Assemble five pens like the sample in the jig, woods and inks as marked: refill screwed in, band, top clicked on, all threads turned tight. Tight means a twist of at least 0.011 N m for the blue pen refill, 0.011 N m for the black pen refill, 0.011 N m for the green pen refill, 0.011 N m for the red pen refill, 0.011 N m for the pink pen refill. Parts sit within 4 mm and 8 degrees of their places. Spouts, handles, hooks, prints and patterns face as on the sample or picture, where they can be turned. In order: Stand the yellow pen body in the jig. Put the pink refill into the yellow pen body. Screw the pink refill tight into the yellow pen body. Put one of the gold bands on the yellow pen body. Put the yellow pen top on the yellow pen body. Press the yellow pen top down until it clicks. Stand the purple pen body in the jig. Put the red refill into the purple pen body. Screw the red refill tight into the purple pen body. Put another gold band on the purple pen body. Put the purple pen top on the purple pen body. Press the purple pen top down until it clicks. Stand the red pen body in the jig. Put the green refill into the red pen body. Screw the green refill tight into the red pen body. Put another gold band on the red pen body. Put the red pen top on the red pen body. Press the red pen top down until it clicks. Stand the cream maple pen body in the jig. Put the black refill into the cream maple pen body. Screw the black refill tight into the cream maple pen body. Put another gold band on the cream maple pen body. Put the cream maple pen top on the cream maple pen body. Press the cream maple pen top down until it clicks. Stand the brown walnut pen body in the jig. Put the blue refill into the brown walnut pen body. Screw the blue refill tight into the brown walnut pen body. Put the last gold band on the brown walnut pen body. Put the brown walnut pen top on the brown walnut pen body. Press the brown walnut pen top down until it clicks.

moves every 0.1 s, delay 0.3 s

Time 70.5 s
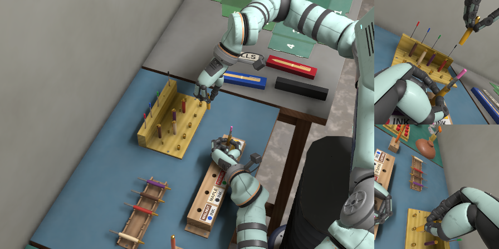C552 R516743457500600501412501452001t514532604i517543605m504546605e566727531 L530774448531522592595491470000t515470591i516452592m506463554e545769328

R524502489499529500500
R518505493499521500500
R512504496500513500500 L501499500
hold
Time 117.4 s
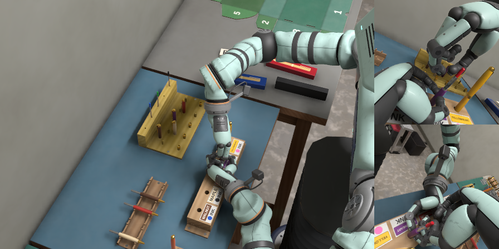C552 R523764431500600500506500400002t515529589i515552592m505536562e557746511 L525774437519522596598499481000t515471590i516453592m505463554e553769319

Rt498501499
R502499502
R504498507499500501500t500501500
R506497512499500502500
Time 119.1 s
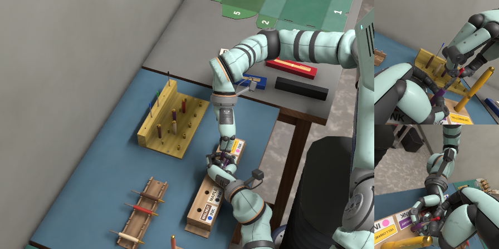C552 R525763435490599496506497400000t515530591i516547592m505536562e561749516 L525774437519522596598499481000t515471590i516453592m505463554e553769318

Rt502511493i502489492m500500497
Rt502515491i503485490
R502498501499504500500i503486490m500500497
R502498501499509500500t502515492i503485490m500500497
R501498501499514500500
R501498502498518499500i503485489m500500497e506506505
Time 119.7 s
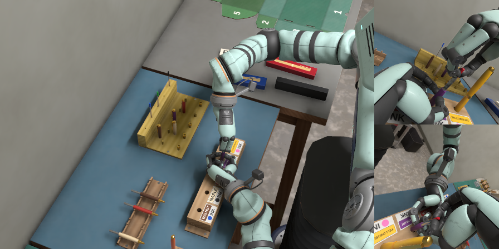C552 R525763435490599496506497400000t515532589i516545591m505536560e561749515 L525774437519522596598499481000t515470590i516453592m505463554e553769318

R501499502498520499500
R501499501498521500500
R501499502498520500500m500500498
R502499502498520499500
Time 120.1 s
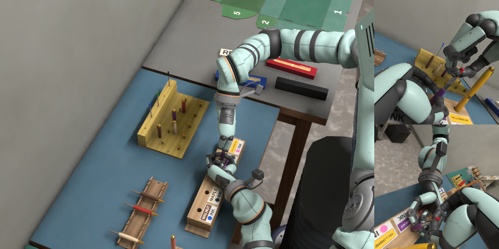C552 R525763435490599496486495401000t514532590i516545592m505536557e563750518 L525774437519522596598499481000t515470590i516453592m505463554e553769318

R502499501498520499500
R501499502498519500500m500501498
R501499502498516500500e501502499
R501499502499512500500
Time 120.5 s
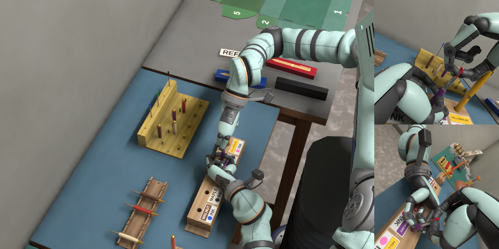C552 R525763435490599496456492411000t513532590i516545592m505537554e564750520 L525774437519522596598499481000t515470590i516453592m505463554e553769318

R502499501500506500500
hold
hold
R501498502499507500500
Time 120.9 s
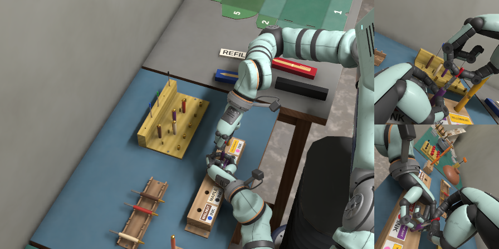C552 R525763435490599496435490424000t512532590i516545592m505537553e564750520 L525774437519522596598499481000t515470590i516453592m505463554e553768318

R501498502498515500500
R502499502498524499500
R502499502497530499500t506514491e490493491
R502499502497533499500
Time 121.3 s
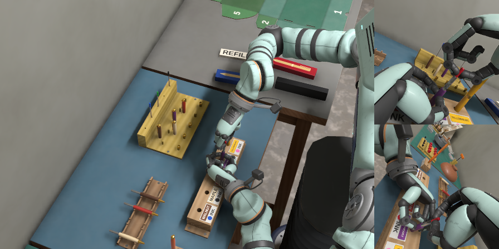C552 R525763435490599496431490429000t512533590i516545592m505538553e564750520 L525774437519522596598499481000t515470590i516453592m505463554e553769318

R502499502497533499500
R502498502497527499500
R503498501498519499500
R502498501499510500500
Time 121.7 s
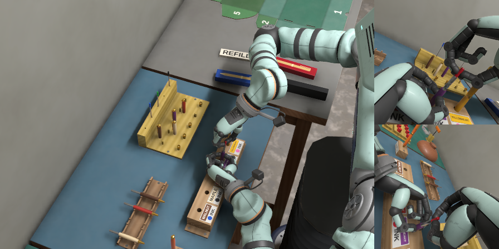C552 R525763436490599496407489464000t512533590i516544592m505538553e560746516 L525774437519522596598499481000t515470590i516453592m505463554e553769318

hold
hold
R502498501500500500500t504511493i502488492
Rt502504498i501496498
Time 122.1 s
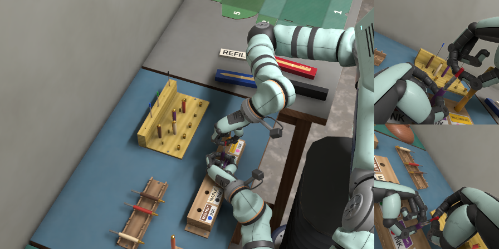C552 R525763436489599496401489494000t513532590i516544592m505538553e555741512 L525774437519522596598499481000t515470590i516453592m505463554e553769318

Rt500499500i500501500
Rt500498500
Rt500498500i499502500
Rt500497500i499503500
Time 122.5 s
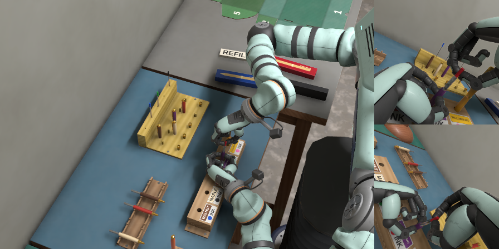C552 R525763436490599496401489494000t513532590i516544592m505538553e555740512 L525774437519522596598499481000t515470590i516453592m505463554e553769318

Rt500495500i499507500m500500502
Rt501497500m500499505
Rm500498506
Rt502499501m500499506
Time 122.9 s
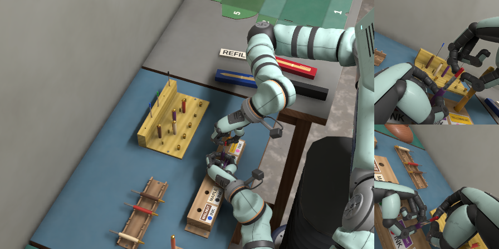C552 R525763436490599496401489494000t513530590i516547592m505538553e555740512 L525774437519522596598499481000t515470590i516453592m505463554e553769318

Rm500500505
hold
R501497500
R501489500500497499500e500498500
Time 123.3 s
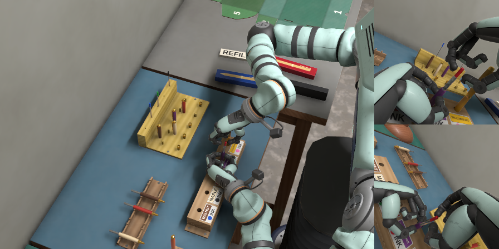C552 R525763436490599496401489494005t514527590i515553592m505536559e555740512 L525774437519522596598499481000t515470590i516453592m505463554e553769318

R500480501501493498500m500500501e500495502
R494476501503483496500
R489475501504474495500
R489478502503475495500
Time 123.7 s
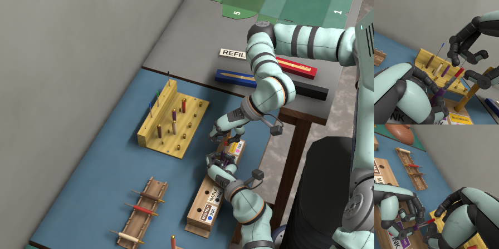C552 R525760436491600496401490490006t515526591i515553592m505536562e555740512 L525774437519522596598499481000t515470590i516453592m505463554e553769318

R492483502502480496500
R497491501501489498500
hold
R501498500
